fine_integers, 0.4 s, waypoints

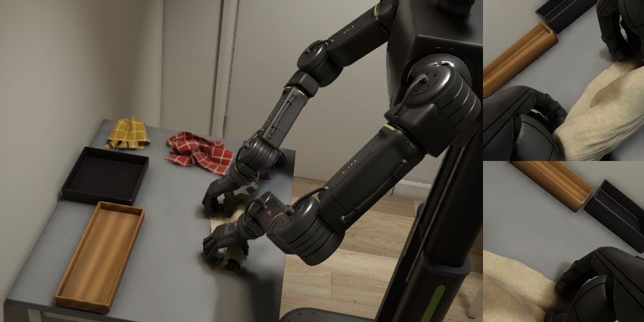R 440 -29 15, -12 12 -98, 99 1 -12, 25, tips 13 21 104, 17 57 105, 3 60 105, -11 53 102, -24 55 92. L 400 92 17, -8 -12 -99, -100 -1 8, 76, tips 13 4 104, 18 -82 105, 4 -87 105, -11 -83 102, -23 -81 89. Base. Camera 336 1093 1111, 5 -78 -63, -98 -15 11
44029,-2941,1528,-20954,-21015,-32,2463,1290,2107,10412,1749,5698,10504,333,5963,10465,-1064,5328,10201,-2355,5531,9204,39983,9222,1700,21395,-21105,409,7631,1255,445,10437,1784,-8237,10512,361,-8657,10536,-1074,-8258,10240,-2276,-8094,8934,0,0,0

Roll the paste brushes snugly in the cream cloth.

44355,-2868,2068,-20951,-21009,-21,2672,1290,2007,10412,1749,5898,10504,328,5992,10487,-1065,5965,10202,-2356,6144,9204,40215,9252,2138,21359,-21042,333,7554,1228,368,10447,1778,-8231,10514,250,-8420,10539,-1069,-8278,10237,-2300,-8212,8892,2,6,1
